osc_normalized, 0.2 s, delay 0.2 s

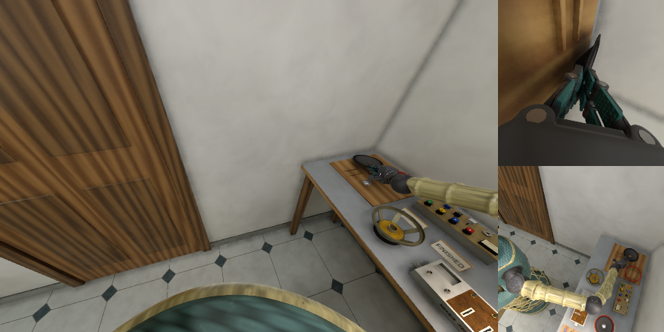R 985 -492 53, 92 8 -38, 38 3 93, 8. Base. Camera 133 19 666, 74 18 -65, 24 -97 0

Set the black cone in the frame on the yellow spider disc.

[0.001, -0.003, 0.013, 0.000, 0.000, 0.000, 1.00, 0.000, 0.000, 0.000]
